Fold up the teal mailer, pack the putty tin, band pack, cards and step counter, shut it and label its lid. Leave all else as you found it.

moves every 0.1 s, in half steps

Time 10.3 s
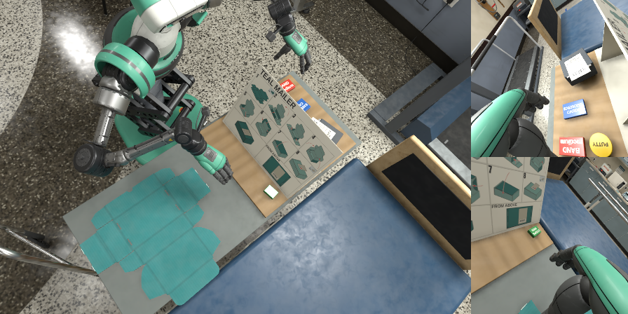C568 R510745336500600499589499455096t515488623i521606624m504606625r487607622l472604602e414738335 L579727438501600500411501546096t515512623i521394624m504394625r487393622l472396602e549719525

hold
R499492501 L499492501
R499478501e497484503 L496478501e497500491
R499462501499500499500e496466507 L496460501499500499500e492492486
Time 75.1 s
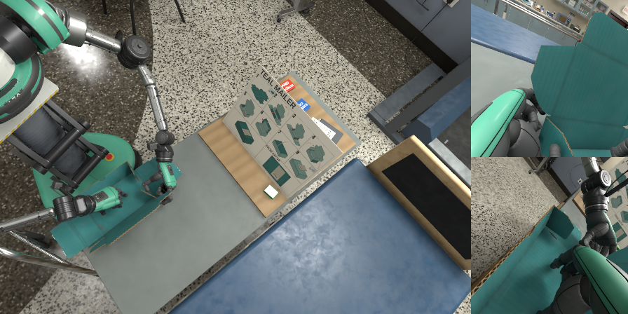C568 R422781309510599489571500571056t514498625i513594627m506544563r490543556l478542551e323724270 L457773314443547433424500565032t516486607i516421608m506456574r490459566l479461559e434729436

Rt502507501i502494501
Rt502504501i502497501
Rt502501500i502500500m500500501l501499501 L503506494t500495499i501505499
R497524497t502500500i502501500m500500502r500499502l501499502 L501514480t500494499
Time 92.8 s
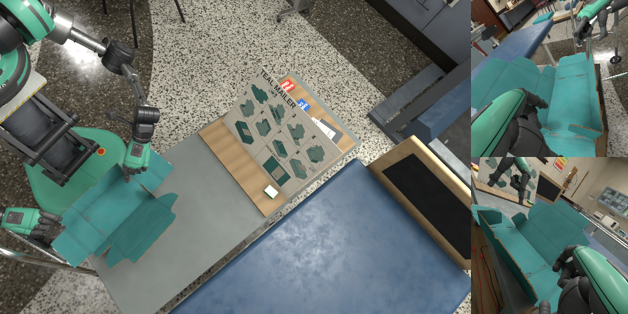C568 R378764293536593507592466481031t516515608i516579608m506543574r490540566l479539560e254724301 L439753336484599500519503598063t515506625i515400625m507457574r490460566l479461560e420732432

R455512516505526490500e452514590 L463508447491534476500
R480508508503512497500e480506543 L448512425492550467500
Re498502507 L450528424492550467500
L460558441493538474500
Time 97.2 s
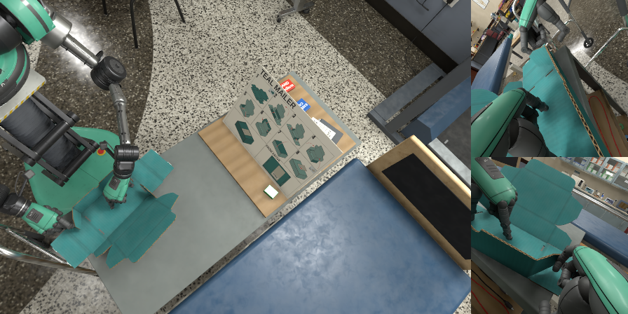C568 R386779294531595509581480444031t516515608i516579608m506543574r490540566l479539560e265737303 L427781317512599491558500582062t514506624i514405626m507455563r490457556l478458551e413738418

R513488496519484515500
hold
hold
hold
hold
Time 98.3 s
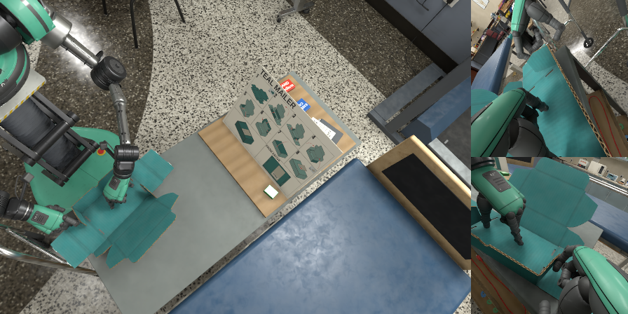C568 R390776298525594524585491449031t516515608i516579608m506543574r490540566l479539560e271733293 L427781317512599491558500582062t514506624i514405626m507455563r490457556l478458551e413738418

R530496527513492499500
R520498517508494500500
hold
hold
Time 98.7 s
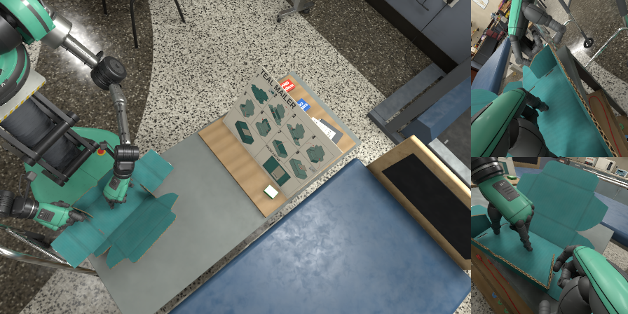C568 R393776302524593529587493451031t516515608i516579608m506543574r490540566l479539560e275735293 L427781317512599491558500582062t514506624i514405626m507455563r490457556l478458551e413738418

hold
Re499488487
R503504500e503468468
Re506452456
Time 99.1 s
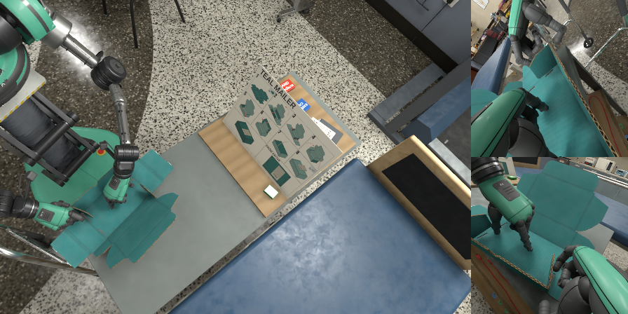C568 R393776302524593529587493451031t516515608i516579608m506543574r490540566l479539560e275731290 L427781317512599491558500582061t514506624i514405626m507455563r490457556l478458551e413738418

Re509448457
Ri500499500e510452461
Re512456465
Re510468475
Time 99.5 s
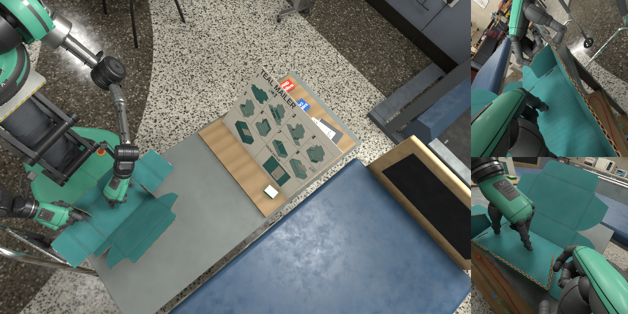C568 R393776301524593529587493451031t516515608i516579608m506543574r490540566l479539560e277721281 L427781317512599491558500582061t514506624i514405626m507455563r490457556l478458551e413738418

hold
hold
hold
hold
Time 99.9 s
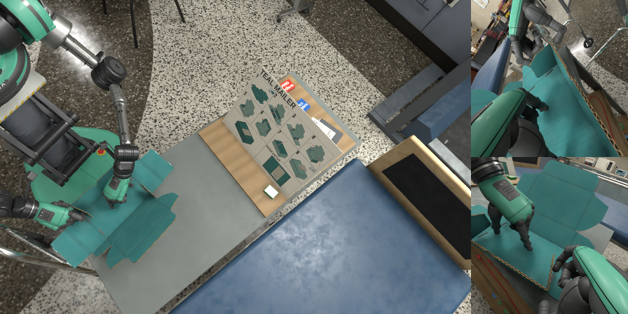C568 R393776302524593529587493451031t516515608i516578608m506543574r490540566l479539560e278719280 L427781317512599491558500582061t514506624i514405626m507455563r490457556l478458551e413738418

R517506506499500496500t501503499i501497500 L503526503
R529510514498500489500t501504498i501496499
R535514517496500487500
R532514514496500487500t500505499i500495500
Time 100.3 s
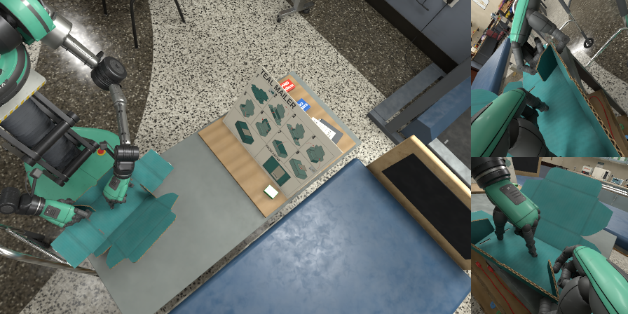C568 R398778305531591527586485451025t516519606i517575607m506543574r490540566l479539560e280725283 L427781317512599491558501582061t514506624i514405627m507455563r490457556l478458551e413738418

R521510511t500504500i500495500
R508506506501500501500t500499500i500500501
R501504504504500504500t501504499i501497498m500500498r500500498l500501499
R500504503505500506500t501507498i501494497m500500497r500500497l501500497
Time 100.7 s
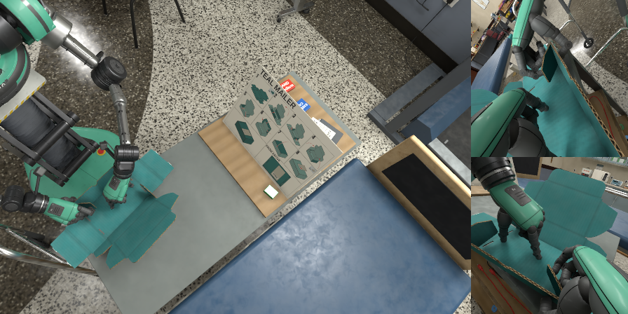C568 R399779306531591529586486451021t517522606i517571607m506543573r490540565l478539559e281728284 L427781317512599491558501582061t514506624i514405627m507455563r490457556l478458551e413738418

R498504504505500506500t500503499i500496498m500500497r500500497l501500497
R500502503504500504500t500505499i500495499m500500497r500500497l501501497
R501502504503498506500t501505499m500500497r500500497l501500497
R501502504503498506500i501495500m500500497r500500497l500500498
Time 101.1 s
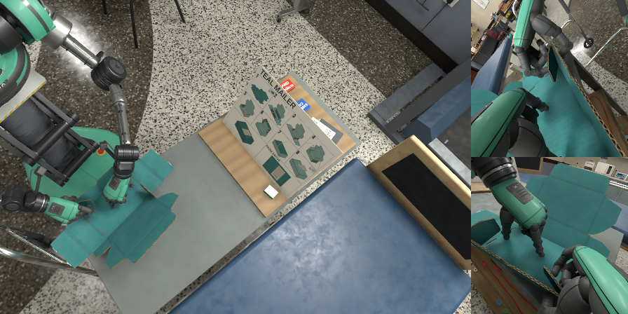C568 R399779308527591531587490452012t517527605i518566605m506544569r490540562l479540555e282728284 L427781317512599491558501582061t514506624i514405627m507455563r490457556l478458551e413738418

R500502503503500503500t501505500i501495500m500500497r500500497l500500498
Rt501505499i501495499m500500497r500501497l500500498
Rt501506499i501495499m500500497l500501498
R501502499t501508498i501493498m500500497r500501498l500501498
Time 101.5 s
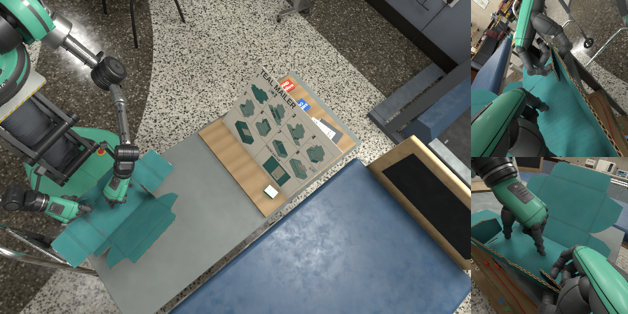C568 R398779308527591532587491451006t517531605i519560605m506544566r490541558l479540553e282728284 L427781317512599491558501582061t514506624i514405627m507455563r490457556l478458551e413738418

Rt501509497i501493498m500500497r500501498
Rt502509497i501494499m500501497l500501499
Rt502510497i501494499r500501499l500501499
Rt502511496i501493498r499501499
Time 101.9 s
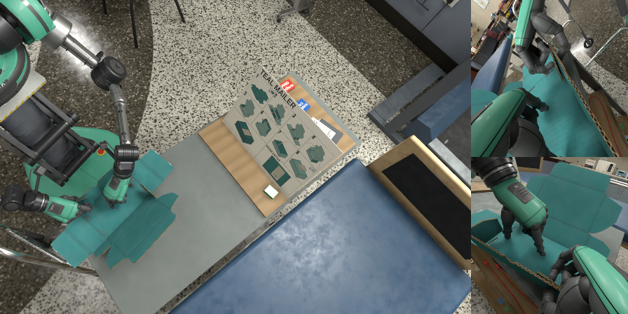C568 R398779308527591532587491451002t518534605i519556605m506545563r490542557l478541551e282728284 L427781317512599491558501582061t514507624i514405627m507455563r490457556l478458551e413738418

Rt501512495i501491497
Rt501513493i501490495m500499500
Rt502514493i502489495r500501500
Rt502515492i502489494
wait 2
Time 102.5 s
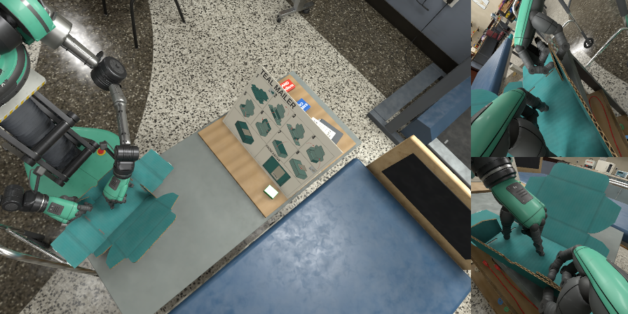C568 R398779308528591531587491451001t518534606i522557606m506545563r490543556l478542551e282728283 L427781317512599491558501582061t514507624i514405627m507455563r490457556l478458551e413738418

hold
hold
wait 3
R506504500t500509496i498492496
R506504497503496503500t500501500i500499500 L503524503
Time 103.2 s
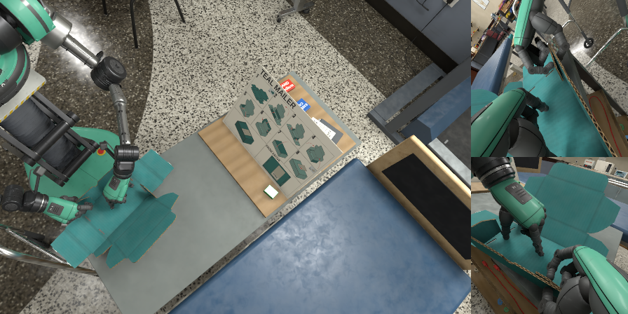C568 R398778308528591532586491450001t519534606i522556606m506545563r490543556l478542551e282728283 L427781317512599491558501582061t514507624i514405627m507455563r490457556l478458551e413738418

R509506495t500499500i501501500
R509506492t500498500i501502500
R508504490t500498500i501503500
R508502488t500497500i501503500
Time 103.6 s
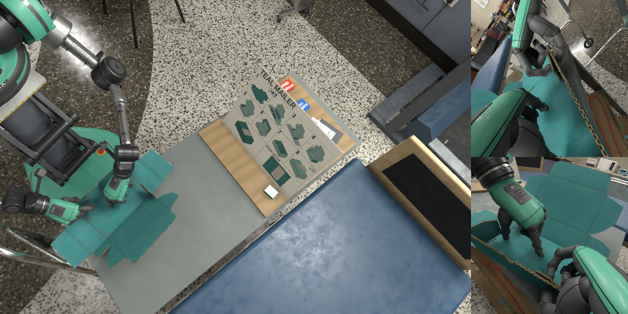C568 R399779307526591533587492452005t519531607i523558606m506545563r490543556l478542551e283727283 L427781317512599491558501582061t514506624i514405627m507455563r490457556l478458551e413738418

R506502486497500500500t499493500i499509501m500498504r500499502l500499501
R505502487t497487499i495517502m500498508r500497504l501498505
R505502487499500499500t497482499i493522501m500500508r500498506l500499504
R501500486497500497500t496486500i493515501m500501506r500499503l500499503
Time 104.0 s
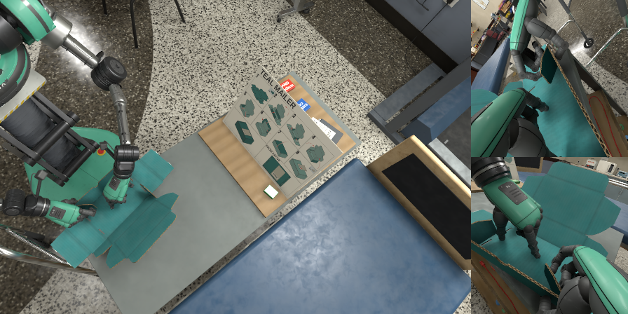C568 R400779304527591531587491452025t517518607i519575608m506543570r490540560l478540555e283727283 L427781317512599491558501582061t514506624i514405627m507455563r490457556l478458551e413738418

R479498476496502501500t498495501i496505501m500501504r500500502l500500502
R456494467493504507500t500501500i499498501r500500502
R447490462491506508500l501500502
R447488459493506507500r500500502
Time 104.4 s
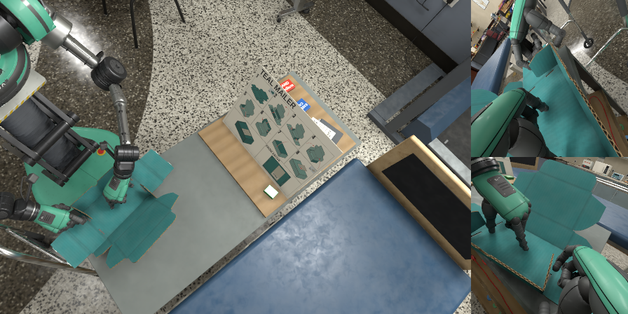C568 R392777298525593526586490450032t516514608i516579609m506544574r490540563l478540557e277719280 L427781317512599491558501582061t514506624i514405627m507455563r490457556l478458551e413738418

R451484455496502504500t500501500r500500502l500500502
R463480450499500501500r500500502l500500502
R505486437504502499500
R548494422509504498500r500500501
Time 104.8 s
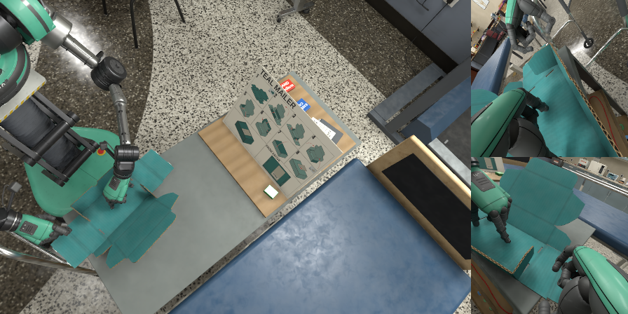C568 R385773287525594524585491449031t516515608i516579609m506544574r490540565l478540559e272706277 L427781317512599491558501582061t514506624i514405627m507455563r490457556l478458551e413738418

R571498414510504496500
R574498414510504493500
R572500416510504493500
R572502416513504494500
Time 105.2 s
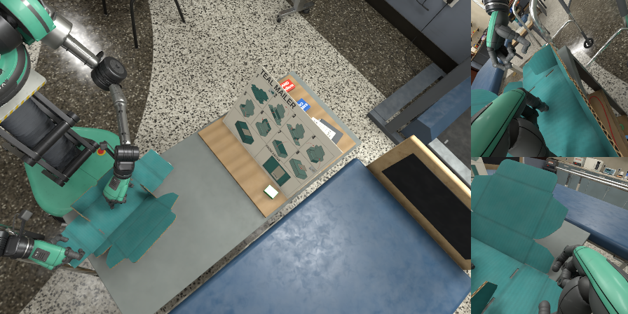C568 R400772270530590531583491445031t516515608i516579609m506544574r490540566l478540559e283716277 L427781317512599491558501582061t514506624i514405627m507455563r490457556l478458551e413738418

R576512420522508488500
R580524425531514483500
R583532428538518479500
R584534440538518479500
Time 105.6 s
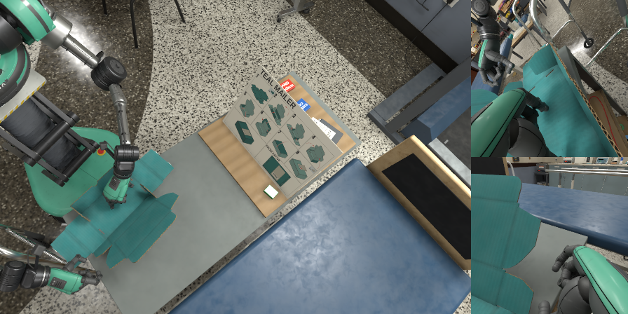C568 R417775254542578546578495438031t516515608i516579609m506544574r490540566l478540559e301727279 L427781317512599491558501582061t514506624i514405627m507455563r490457556l478458551e413738418

R578536488528512486500
R566534534517508492500
R522522548509506498500e500510508
R478508544507502502500
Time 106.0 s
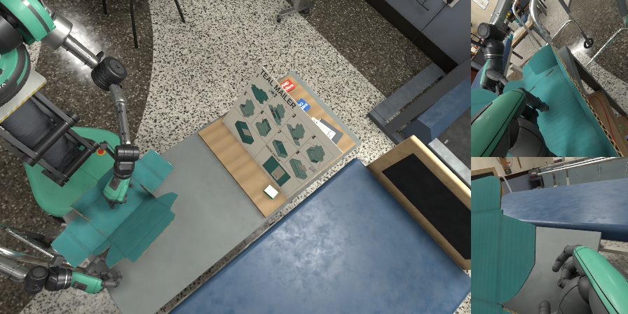C568 R429780257551567554574499432031t516515608i516579609m506544574r490540566l478540559e313733284 L427781317512599491558501582061t514506624i514405627m507455563r490457556l478458551e413738418

R457492536511502506500
R461486538518500511500
R471484542516500512500t500499500
R479486546512500511500
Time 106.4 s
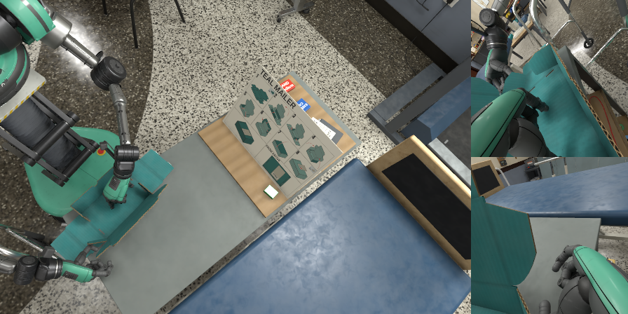C568 R421777266547564560573510432030t516516608i516579609m506544574r490540566l478540559e302730281 L427781317512599491558501582061t514506625i514405627m507455563r490457556l478458551e413737418

R490492531
R498500510t500498500
hold
hold
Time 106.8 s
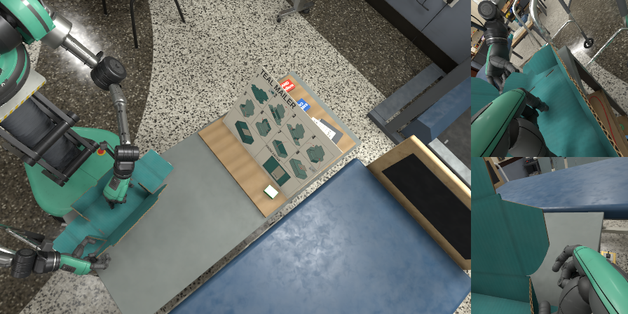C568 R419775270546564562573513432032t515515608i516579609m506544574r490540566l478540559e299729280 L427781317512599491558501582061t514506625i514405627m507455563r490457556l478458551e413737418

R502500517503500500500
R502498538504500499500
R512498546503500497500t501500500 L500526503
R521500538503500497500
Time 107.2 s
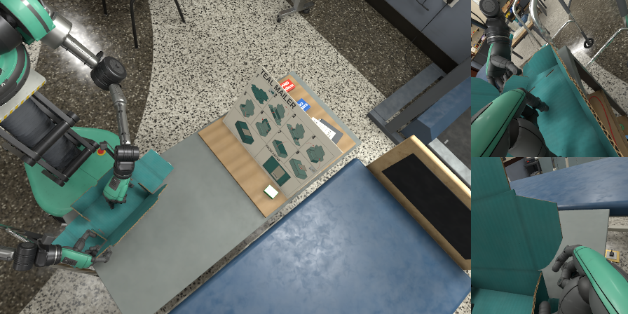C568 R420775277547562563573513433032t515514607i516579609m506544574r490540566l478540559e298729281 L427781317512599491558501582061t514506624i514406627m507455563r490457556l478458551e413738418

R517502522
R510502508
hold
hold
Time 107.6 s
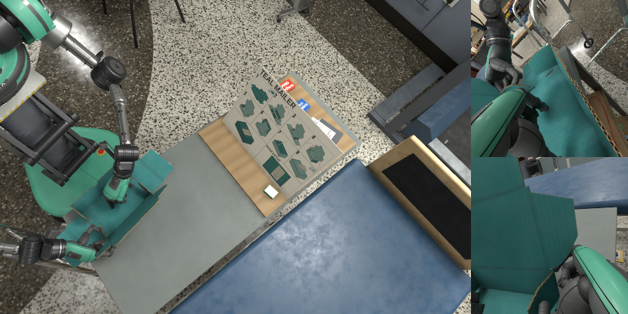C568 R422775280547561564573514433032t516515607i516579609m506544574r490540566l478540559e299730281 L427781317512599491558501582061t514506624i514406627m507455563r490457556l478458551e413738418

hold
hold
hold
R502504496
Rt500500501
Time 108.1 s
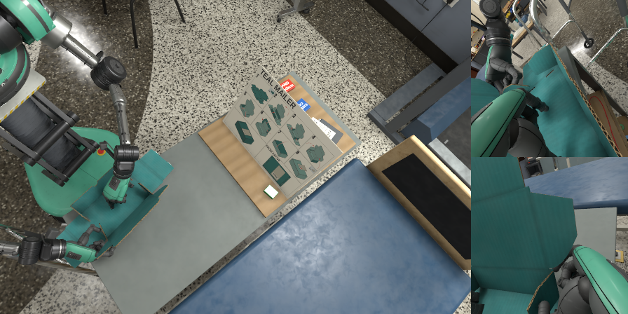C568 R422775280547561564573514433032t516514608i516579609m506544574r490540566l478540559e299730281 L427781317512599491558501582061t513506624i514406627m507455563r490457556l478458551e413738418

hold
hold
hold
R501502504t500505498i500495499
R502500511
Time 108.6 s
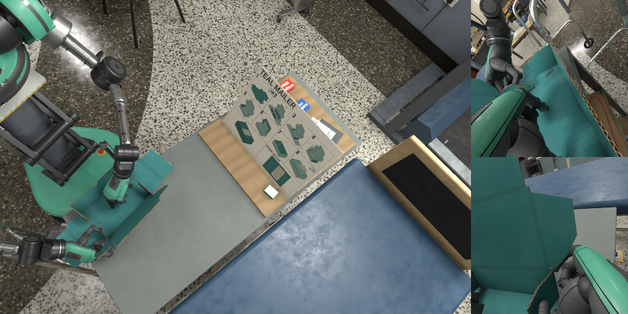C568 R422775280547561564573514433030t516516608i516578608m506544574r490540566l478540559e299730281 L427781317512599491558501582061t514506624i514406627m507455563r490457556l478458551e413738418

R506502519
R509502519t502505500i501495500
R511504515t501504500i500499500
R511506509
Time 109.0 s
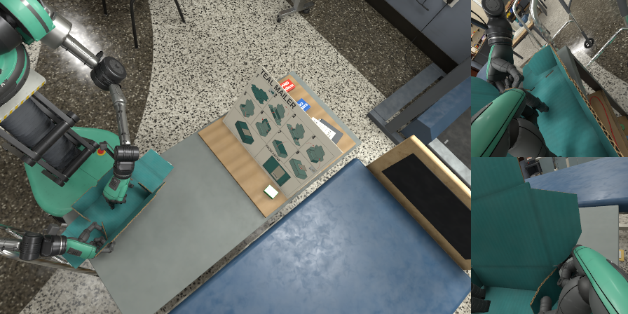C568 R422775283548561563572514432022t516521607i516574608m506544574r490540566l478540559e299730282 L427781317512599490558501582060t514506625i513407627m507455563r490457556l478458551e413738418

R510506505 L500526503
R508506503
R510506502
R510506502t500502499i501494498m500500499r500500499l501500499
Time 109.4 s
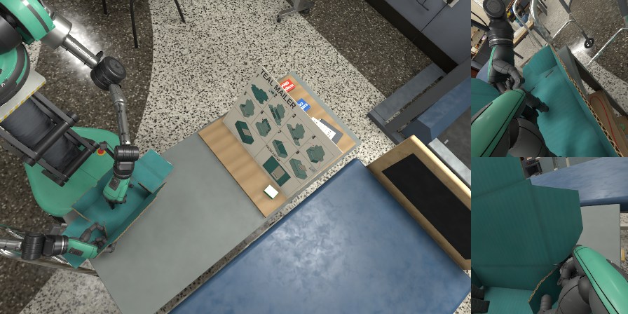C568 R423776283548560564572514432021t516522606i516574608m506544574r490540566l478540559e299731282 L427781317512599490557501582060t514506625i513407627m507455563r490457556l478458551e413738418

R510506502t501508498i502488496m500500497r500500497l501500497
R508506503t502513496i503484494
R507504502t501512496m500500497r500500497
R506504500t501510497i502488496m500500497r500500497l501500498
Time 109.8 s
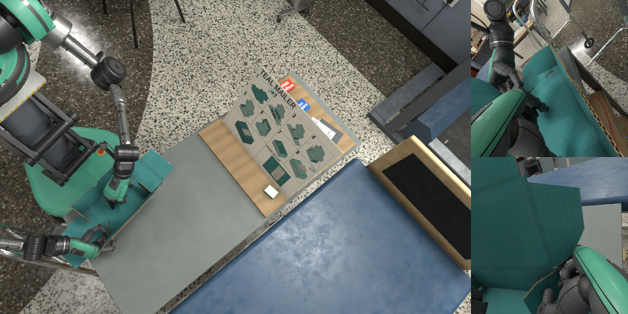C568 R424777283548561564572514432006t517533603i518564605m506544571r490540563l479540557e300732283 L427781317512599490557501582060t514506625i513407627m507455563r490457556l478458551e413738418

R506502500t501507499i502490497m500500497l501500498
R506502500t501505500i501489497m500500497r500500497l500500498
Rt501505499i501489496m500500497l500500498
Rt501507497i501490497m500500497r500501497l500500498
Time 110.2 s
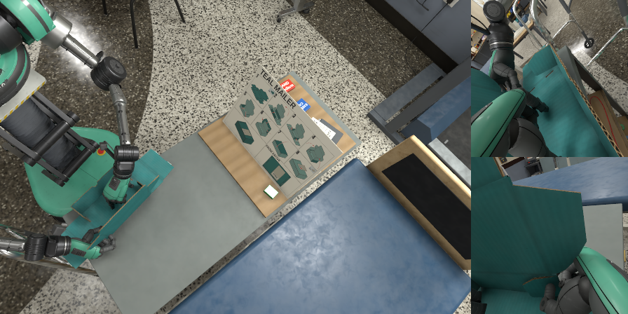C568 R424777283548561564573514433000t518538603i519557604m506544567r490540560l479540554e301732283 L427781317512599490557501582060t514506625i513407627m507455563r490457556l478458551e413738418

Rt501509496i501491497m500500497l500501498
Rt502510496i502490497m500500497r500501498l500501498
Rt502511495i502489496m500501498r500501498
Ri502488495l500501499
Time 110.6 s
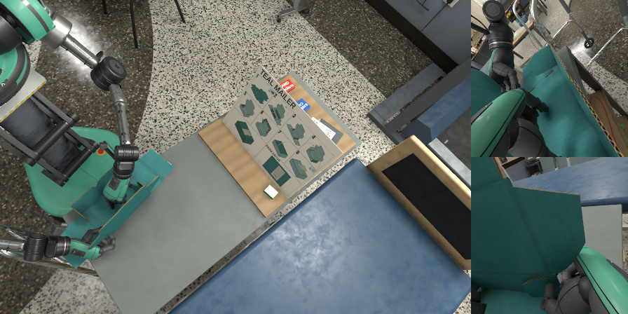C568 R424777282547561563573513433000t518539604i521556606m506544563r490541557l478541552e301732283 L427781317512599490557501582060t514506625i513407627m507455563r490457556l478458551e413738418

Rt501512494i500487494m500501499r499501499l500501499
Ri500487493r499501499
Rr500502499
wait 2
R504504504t501507496i500493496r499500500
R504504504501498501500t501500500i500499500r500499500 L500524503
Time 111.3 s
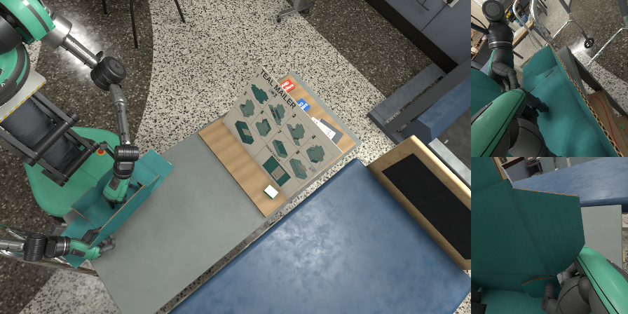C568 R424776282548561563573513433000t517539605i520555607m506545563r490543556l478542551e301731282 L427781317512599490557501582060t514506625i513407627m507455563r490457556l478458551e413738418

R505504506t500499500i500501500r500499500
R504504507500498500500t501498500i501502500
R498502504500498500500t500497500i500502500
R493500501t500497500i500502500
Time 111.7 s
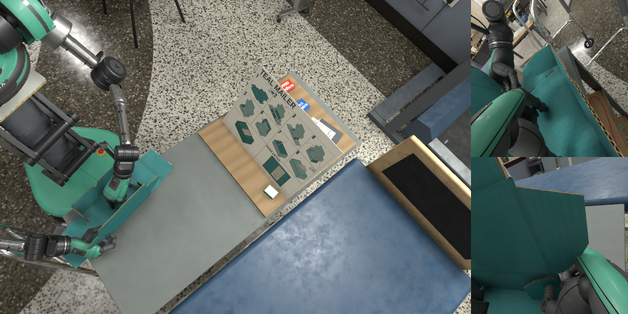C568 R424776283547561564574514434000t517537605i520558607m506545563r490542556l478542551e301732283 L427781317512599491557501582060t514506625i513407627m507455563r490457556l478458551e413738418

R492500500t500490501i499509500m500499504r500500503l500499503
R492500500t499485501i498515499m500499506r500499503
R490500498t499478500i496522498m500500506r500498507l501498506e490490492
R492500494t498481505i496518506m500500506r500500504
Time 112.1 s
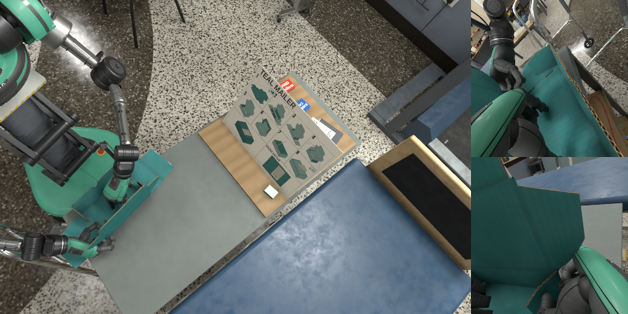C568 R422776284546561565574514434022t516521606i518574607m506544568r490541560l478540554e299730282 L427781317512599491557501582060t514506625i513406627m507455563r490457556l478458551e413738418

R494500473499500501500t498488508i497511509m500500505r500500504l500500503
R497498452t499495507i499503508m500499504r500500502l500500502
R493494442m500500503r500500502l500500502
R486492445t500500502r500500502
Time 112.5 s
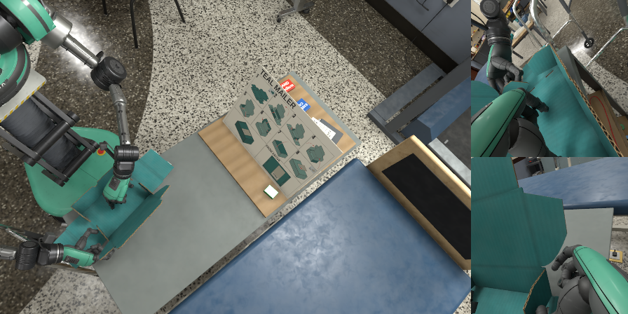C568 R420775276546561564574514434039t515510614i515584616m506543573r490541564l478539558e299729281 L427781317512599491557501582060t514506625i513407627m507455563r490457556l478458551e413738418

R479486447499500501500t500500501m500500501
R473484452497494500500r500499501
R471486465485470495500r500499501
R467492479471446489500
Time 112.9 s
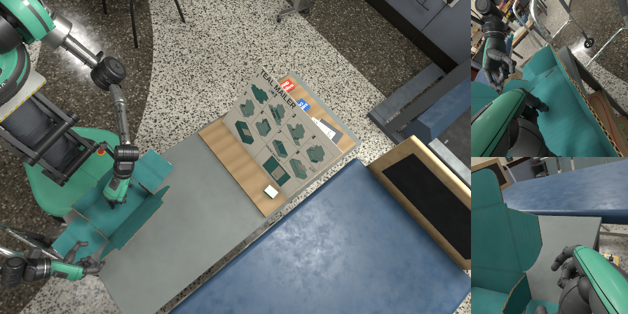C568 R414772266541564565580510440039t515510615i515584616m506544574r490540566l478539559e297727279 L427781317512599491557501582060t514506625i513407627m507455563r490457556l478458551e413738418

R465492486465432486500
R464490487461426484500
R462488488461426484500
R461492490461426484500
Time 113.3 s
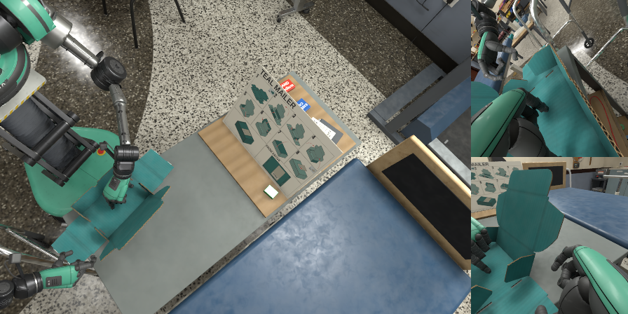C568 R405769264516579560599489488039t515510615i515584616m506544574r490540566l478539559e302727279 L427781317512599491557501582060t514506625i513407627m507455563r490457556l478458551e413738418

R461492490461426484500
R461496492461426484500
R457520501473430479500
R457550509484434474500
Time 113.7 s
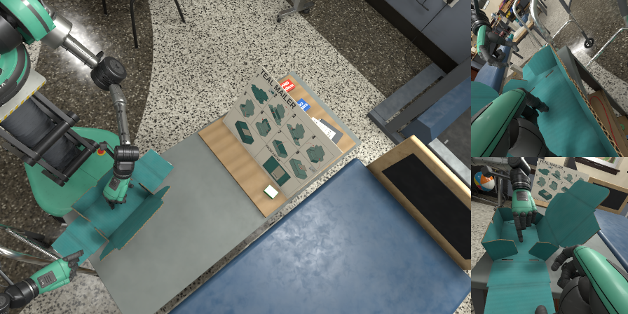C568 R395770262501591541588480543039t515510615i515584616m506544574r490540566l478539559e309725278 L427781317512599491557501582060t514506625i513406627m507455563r490457556l478458551e413738418

R465576518496444474500
R476582524503458476500
R489558518504476486500
R498524507
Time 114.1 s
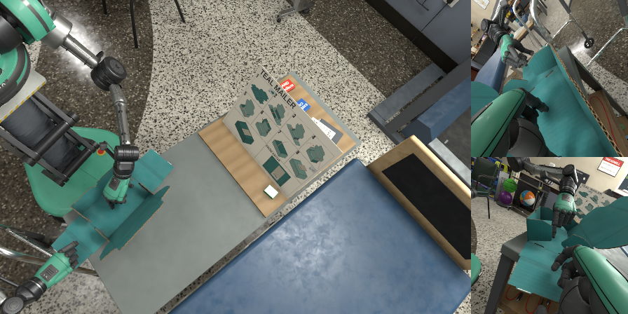C568 R389784267503591541566467567039t515510615i515584616m506544574r490540566l478539559e316729282 L427781317512599491557501582060t514506625i513406627m507455563r490457556l478458551e413738418

hold
hold
R502502496500500500500e497492494
Re498486489
